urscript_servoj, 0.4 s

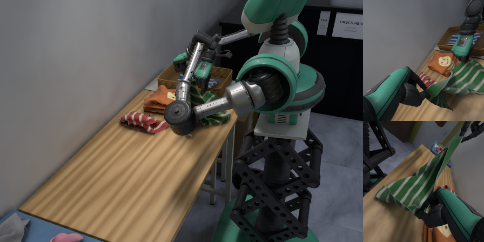R joints 62 80 -73 116 109 -55 -58, 382 -233 120, 0 -1 -100, 15 99 -1, 0, tips 16 42 122, 16 56 124, 7 45 63, -10 43 56, -22 42 51. L joints 70 29 -54 130 53 -101 52, 387 -2 300, 0 0 -100, -89 46 0, 0, tips 15 -42 123, 16 -55 125, 7 -45 63, -11 -43 56, -22 -41 51. Torso joints 280. Base. Camera -95 1291 978, 31 -78 -55, -94 -35 -3
servoj([1.0880, 1.3982, -1.2758, 2.0285, 1.9030, -0.9588, -1.0075]) # right
rq_move(255) # right
set_thumb([0.016, 0.042, 0.122]) # right
set_index([0.016, 0.056, 0.124]) # right
set_middle([0.007, 0.045, 0.063]) # right
set_ring([-0.010, 0.043, 0.056]) # right
set_little([-0.022, 0.042, 0.051]) # right
servoj([1.2282, 0.5099, -0.9363, 2.2624, 0.9305, -1.7674, 0.9112]) # left
rq_move(255) # left
set_thumb([0.015, -0.042, 0.123]) # left
set_index([0.016, -0.055, 0.125]) # left
set_middle([0.007, -0.045, 0.063]) # left
set_ring([-0.011, -0.043, 0.056]) # left
set_little([-0.022, -0.041, 0.051]) # left
set_torso([0.280])
set_base([0.000, 0.000, 0.0000])

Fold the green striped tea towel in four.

servoj([1.1625, 1.4088, -1.1934, 2.0845, 1.9259, -1.0433, -0.8677]) # right
set_thumb([0.020, 0.071, 0.107]) # right
set_index([0.022, 0.027, 0.108]) # right
set_middle([0.007, 0.044, 0.063]) # right
set_ring([-0.010, 0.044, 0.056]) # right
set_little([-0.021, 0.042, 0.051]) # right
servoj([1.2121, 0.6119, -0.8504, 2.3100, 0.9887, -1.7876, 0.8943]) # left
set_thumb([0.020, -0.071, 0.107]) # left
set_index([0.023, -0.023, 0.107]) # left
set_middle([0.006, -0.045, 0.063]) # left
set_base([0.000, 0.000, -0.0001])
